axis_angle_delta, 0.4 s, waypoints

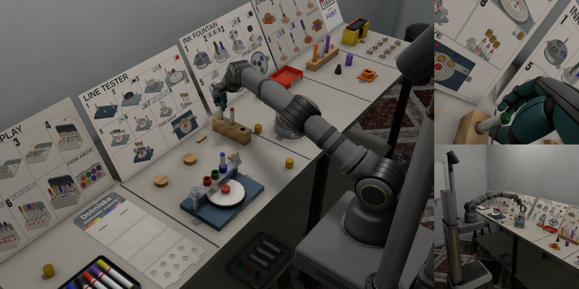R 689 -139 945, 0 0 -100, 91 -41 0, 21, tips 13 23 104, 20 57 105, 6 57 105. Base. Camera -228 975 1920, 50 -60 -62, -77 -64 -1

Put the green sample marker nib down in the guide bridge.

position: 0.0 0.0 0.0; rotation: -0.11 0.42 0.90 0.3; gripper: 1.0; thumb: 0.0 0.5 0.0; index: 0.0 -0.5 0.0; middle: 0.0 -0.8 0.0
base: 0.0 0.1 0.0
